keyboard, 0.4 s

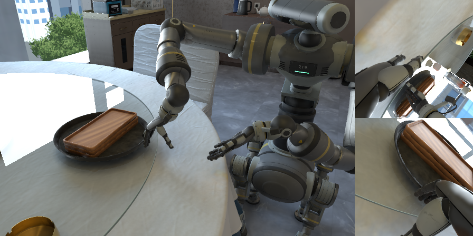R -64 527 816, 15 98 -11, -91 18 38, 81, tips 13 -11 103, 17 88 104, 3 89 106, -10 90 102, -24 88 86. L 124 427 740, -91 -39 14, 41 -90 15, 41, tips 57 -74 73, 29 -123 78, 5 -132 82, -19 -125 78, -41 -104 69. Camera 553, 0 46 89, 100 -1 0

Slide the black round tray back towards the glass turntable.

R> a53 w23
